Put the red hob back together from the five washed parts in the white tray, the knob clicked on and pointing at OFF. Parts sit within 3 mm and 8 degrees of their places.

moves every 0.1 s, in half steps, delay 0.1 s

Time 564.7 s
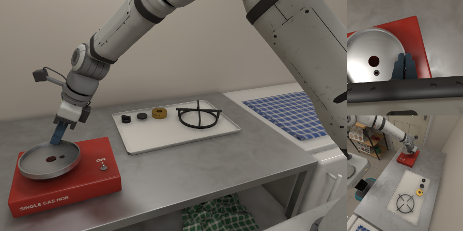C528 R425593385452587488477500597002e521491353

hold
R500500504
hold
hold
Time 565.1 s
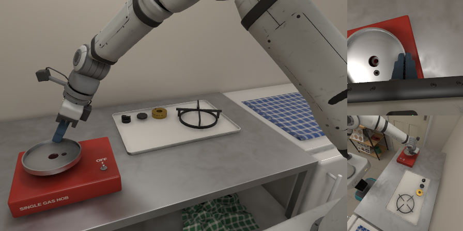C528 R424594388452587489477500597002e520493355

R502502499
R502504499
R501508497
R499510498
R502512499
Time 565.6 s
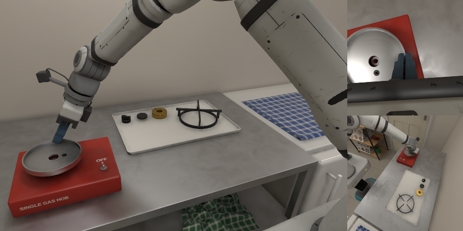C528 R425595388452587489477500597002e519493355

R502510499
R502510499
R500510500500502500500
R500510500
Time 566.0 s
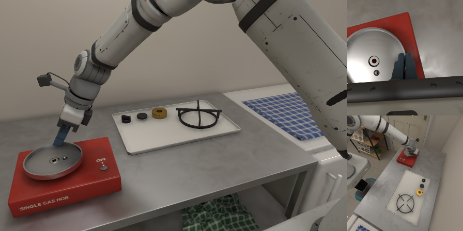C528 R425597388452587489477500597002e519494355

R500508500
R500508500
R500510500
R500508500
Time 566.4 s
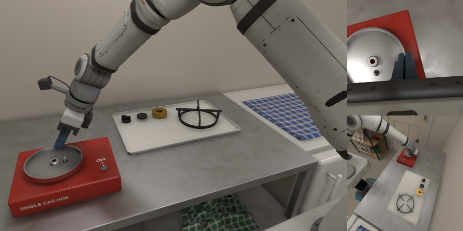C528 R425599388452587489478500598002e518495355

hold
hold
R500504500500500500520
hold
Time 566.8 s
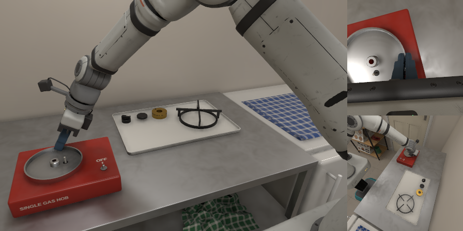C528 R425600388452587489478500598002e517495356

hold
R501502497
hold
hold
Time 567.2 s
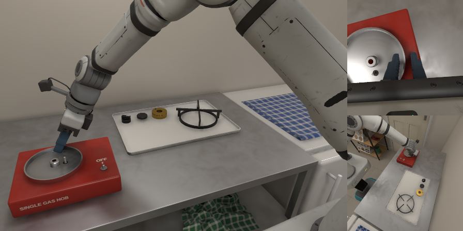C528 R425600388452587489478500598022e517495356

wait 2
R503486501
R507472508500498500500
R521460525
R536460544500496500540
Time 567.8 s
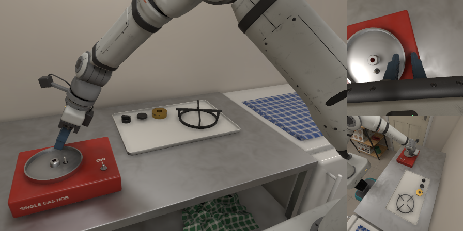C528 R425598388452587489478500597022e519494355

R553472564500494500540
R566486578500494500540
R575498587500494500540
R576502589499494498537
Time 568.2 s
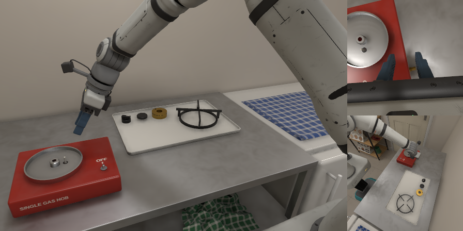C528 R435592400453587488475500597038e525491360

R574506589501494497500
R574508589502494499500
R576508589500492500500
R577510590500492500500
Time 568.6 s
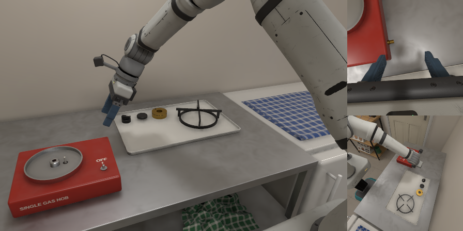C528 R451593420453587486470500595075e531493370

R577512590500494500500
R574512589502494499500
R576514589502494499500
R574516589502494499500
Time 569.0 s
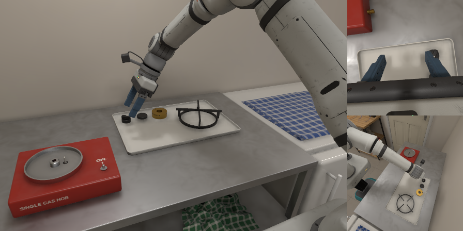C528 R466595438454587483465500594075e538497380

R574520589500494500500
R573520588500494500500
R569524581500494500500
R561526569500496500500
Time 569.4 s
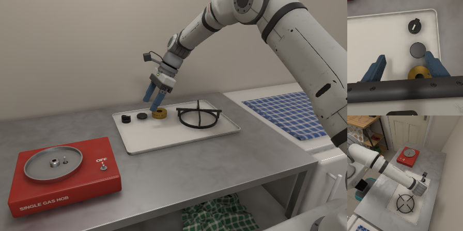C528 R481599456455587481461500592075e544506391

R544526551500496500500
R527522533
R513512516502498499500
hold
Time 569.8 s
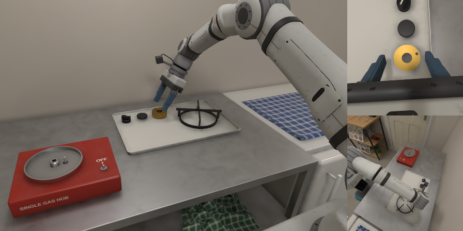C528 R489604465456587480459500591075e548515399

R500498500
hold
hold
hold
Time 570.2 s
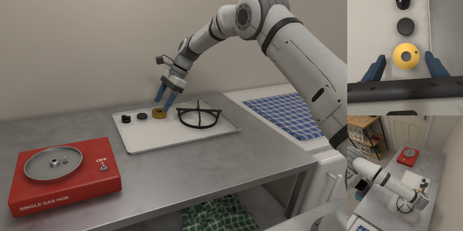C528 R489604466456588480458500591075e548515399

R496512500
R492524498
R492534498
R495534498
R497528499
